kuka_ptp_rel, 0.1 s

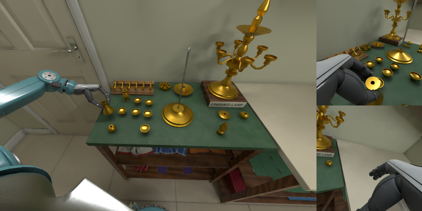R joints 117 76 -73 129 79 -98 76, 447 -332 295, 5 12 -99, 91 -42 0, 96, tips 15 -12 123, 21 106 124, 4 106 125. L joints -18 74 24 88 131 -64 -20, 419 436 88, -14 -70 -70, -98 19 0, 18, tips 14 -30 124, 25 -61 125, 6 -65 125. Torso joints 234. Base. Camera 172 35 489, 63 30 -72, 43 -90 0

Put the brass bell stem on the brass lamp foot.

R: PTP_REL {A1 -0.06, A2 0.06, A3 -0.03, A4 0.09, A5 -0.04, A6 0.06, A7 0.03}
L: PTP_REL {A1 9.40, A2 1.64, A3 -9.57, A4 -1.58, A5 1.20, A6 0.03, A7 -0.10}
L: GRIP(3.2)
